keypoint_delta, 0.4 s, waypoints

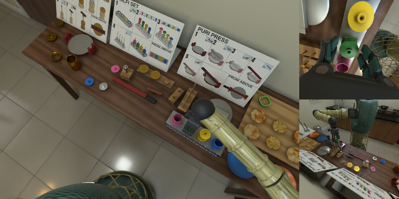R 190 937 246, 0 100 0, -53 0 -85, 66. Base. Camera 1043, -1 93 38, 100 1 0

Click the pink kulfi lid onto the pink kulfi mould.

R488456509500500503498499494 B500500500
